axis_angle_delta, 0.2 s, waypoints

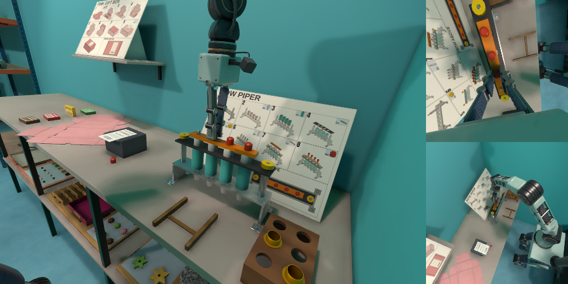R 497 -209 1000, 1 0 -100, -100 1 -1, 18. Base. Camera 89 -453 1165, 79 48 -39, 54 -83 8

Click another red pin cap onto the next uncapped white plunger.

position: -0.1 0.0 -0.1; rotation: 0.98 -0.14 -0.12 0.1; gripper: 3.0
base: 0.0 0.0 0.0
